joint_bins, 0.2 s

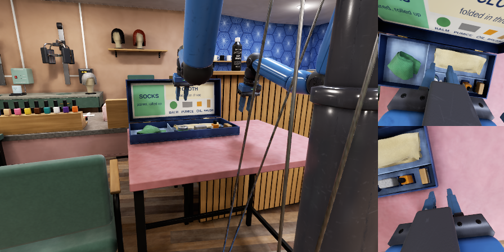R joints -11 6 105 -3 -95 10, 518 -145 136, 27 0 -96, 0 -100 0, 30. L joints -9 25 85 -4 -86 8, 659 136 184, 40 0 -91, -1 -100 0, 30. Torso joints 767. Base. Camera -390 400 309, 93 -27 -25, -28 -96 0

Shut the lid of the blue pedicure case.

134 105 158 130 119 122 83 127 127 130 127 128 128 80 128 128 128 128
